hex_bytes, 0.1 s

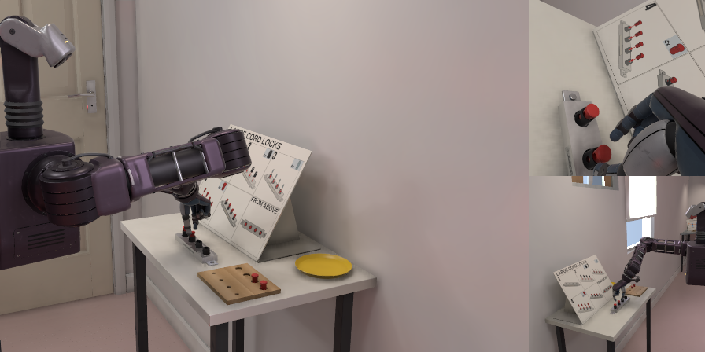R -173 532 1482, 4 100 1, 31 -2 95, 15, tips 13 20 104, 13 59 106, 5 36 62, -8 34 56, -18 33 49. Base. Camera 583, 1 25 97, 100 -2 0

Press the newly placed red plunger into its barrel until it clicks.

7FC7B87E8808815800D198008008008008008008008008008008008008067FF812800800800
